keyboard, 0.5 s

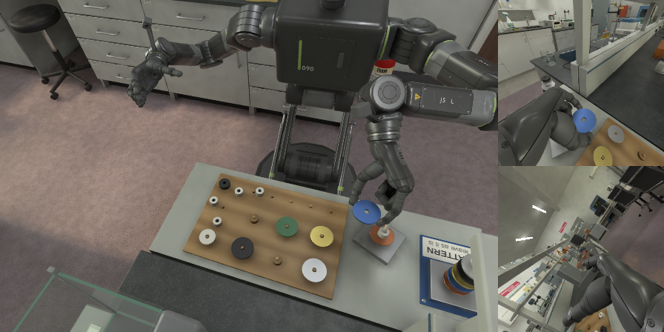R -252 469 643, 64 -15 -75, -76 -2 -65, 96, tips 15 -12 123, 21 106 124, 4 106 125, -13 107 122, -28 104 102. L 207 545 310, -43 82 -39, -65 2 76, 32, tips 15 -15 124, 15 -78 125, 6 -45 64, -10 -43 57, -22 -41 52. Base. Camera 1513, -4 78 62, 100 5 0

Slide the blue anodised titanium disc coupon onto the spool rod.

R> d1 L> d62 f7 w12 q4 x15
